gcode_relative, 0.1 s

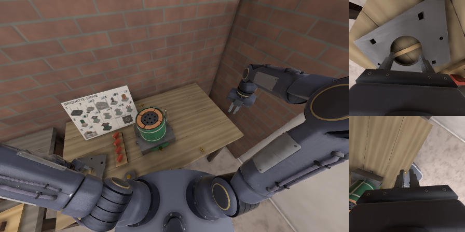R 426 -345 1105, 0 0 -100, -61 -79 0, 13. L 208 519 841, 0 0 -100, 90 -43 0, 68. Base. Camera 45 -4 1592, 60 -4 -80, -6 -100 0

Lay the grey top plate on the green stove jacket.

T2 G91 G1 X-0.2 Y0.1 Z-5.1
